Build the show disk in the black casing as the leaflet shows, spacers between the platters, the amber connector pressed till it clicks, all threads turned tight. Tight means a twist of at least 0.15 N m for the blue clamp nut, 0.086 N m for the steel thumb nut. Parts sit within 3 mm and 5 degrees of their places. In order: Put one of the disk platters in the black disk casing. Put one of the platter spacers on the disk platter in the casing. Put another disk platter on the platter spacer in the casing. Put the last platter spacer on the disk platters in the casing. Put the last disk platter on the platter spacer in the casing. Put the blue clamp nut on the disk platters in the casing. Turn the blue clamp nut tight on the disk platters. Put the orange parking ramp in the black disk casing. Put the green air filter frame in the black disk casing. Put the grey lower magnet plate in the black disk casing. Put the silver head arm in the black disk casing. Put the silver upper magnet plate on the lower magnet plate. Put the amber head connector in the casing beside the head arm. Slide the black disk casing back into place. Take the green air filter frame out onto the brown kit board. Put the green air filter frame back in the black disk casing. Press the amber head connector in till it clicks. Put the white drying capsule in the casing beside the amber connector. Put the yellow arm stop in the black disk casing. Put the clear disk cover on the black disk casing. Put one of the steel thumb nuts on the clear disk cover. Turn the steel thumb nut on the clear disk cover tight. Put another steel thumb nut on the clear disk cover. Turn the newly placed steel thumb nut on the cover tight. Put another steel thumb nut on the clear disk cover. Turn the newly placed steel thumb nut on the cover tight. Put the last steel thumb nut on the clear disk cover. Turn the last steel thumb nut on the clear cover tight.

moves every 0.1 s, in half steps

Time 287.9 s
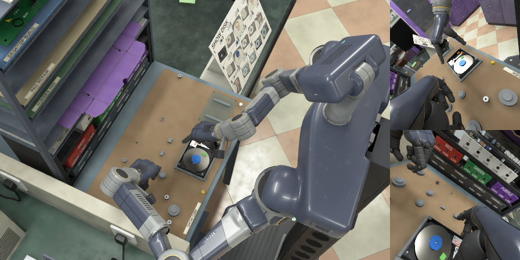C561 R513844421492600496410494542071t515488623i515605624m506544578r490540572l479538567e583821474 L471840387500600500442500418010t517471606i518435607m506457574r490460566l479461560e497781305

Rm501499496r501500497
Rt500509501i500496501r500501495l500501495
R504502500500502500500t500516501i500488501
R505504502499506498500t500515498i500488501
R505504502498506496500t500512493i500491499
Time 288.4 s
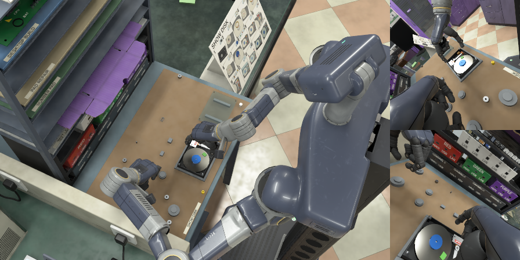C561 R513844421492600495411495545049t515504623i516592626m507543575r490541567l478539560e583821473 L471840387500600500442500418010t517471606i518435607m506457574r490460566l479461560e497781305

R507504501500506496500t500513485i499490490
R507504501501506497500t501510485i500488483
R505504502499508498500t501511489i501489484
R505504502499508498500t501512495i501491491
R505504502501506497500t501511498i501490497
